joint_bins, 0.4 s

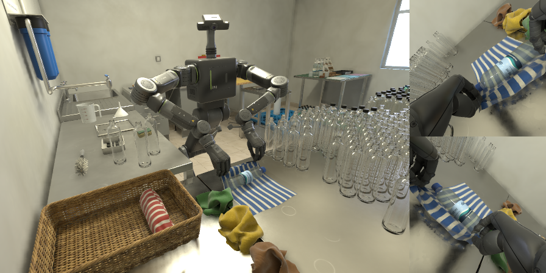R joints 85 63 -124 110 22 -34 81, 440 -283 66, 4 4 -100, 98 18 4, 0, tips 18 45 122, 25 57 126, 4 51 123, -13 49 122, -27 52 110. L joints 77 3 -112 91 35 -73 105, 440 -78 67, 2 0 -100, -100 5 -2, 0, tips 14 -50 120, 19 -56 125, 3 -54 124, -13 -51 122, -28 -52 110. Torso joints 362. Base. Camera 1121 -832 604, -77 52 -38, 57 82 -4

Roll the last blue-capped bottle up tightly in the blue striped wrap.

140 120 125 116 150 134 115 0 128 128 128 127 127 128 128 128 128 128 128 128 128 127 128 135 127 131 117 139 137 117 0 128 128 128 128 128 128 128 128 128 128 128 128 128 128 128 129 128 128 128
